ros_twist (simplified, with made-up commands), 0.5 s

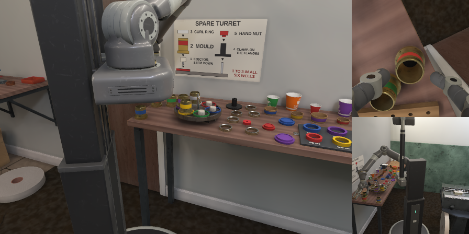R 117 576 85, 0 0 -100, -53 84 0, 61, tips 0 -43 176, 30 124 157, 0 41 178, -30 121 160. Base. Camera 115 -693 458, 8 92 -39, 100 -9 -1

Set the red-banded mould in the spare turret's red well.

twist: {linear: {x: 0.001, y: 0.001, z: -0.053}, angular: {x: 0.00, y: 0.00, z: 0.00}}
gripper: {position: 0.033}
thumb: {thumb_x: 0.000, thumb_y: 0.015, thumb_z: 0.000}
index: {index_x: 0.000, index_y: 0.000, index_z: 0.000}
middle: {middle_x: 0.000, middle_y: -0.019, middle_z: 0.000}
ring: {ring_x: 0.000, ring_y: 0.000, ring_z: 0.000}
cmd_vel: {linear: {x: 0.000, y: 0.000}, angular: {z: 0.000}}
